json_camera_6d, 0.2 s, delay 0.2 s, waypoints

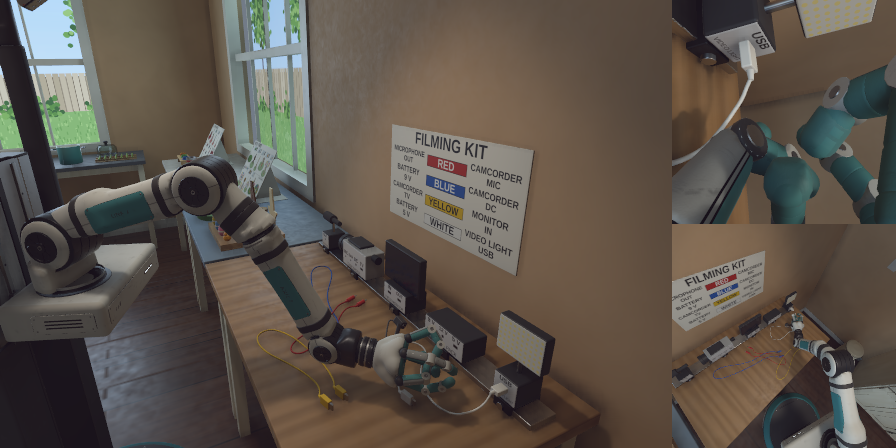R 221 290 813, 95 16 -27, -27 -2 -96, 25, tips 0 21 113, 26 -8 108, 10 14 144, 15 -17 83, -16 -5 145. Base. Camera 649, -2 -94 -34
{"arm": {"position": [0.221, 0.290, 0.813], "rotation": [0.162, -0.986, -0.029, -0.275, -0.017, -0.961], "gripper": 0.025, "thumb": [0.000, 0.021, 0.113], "index": [0.026, -0.008, 0.108], "middle": [0.010, 0.014, 0.144], "ring": [0.015, -0.017, 0.083], "little": [-0.016, -0.005, 0.145]}, "base": [0.000, 0.000, 0.000]}

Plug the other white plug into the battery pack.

{"arm": {"position": [0.187, 0.275, 0.849], "rotation": [0.025, -0.884, -0.468, -0.637, 0.347, -0.689], "gripper": 0.029, "thumb": [0.000, 0.028, 0.100], "index": [0.026, -0.008, 0.108], "middle": [0.010, 0.014, 0.146], "ring": [0.012, -0.016, 0.094], "little": [-0.017, -0.005, 0.146]}, "base": [0.000, 0.000, 0.000]}
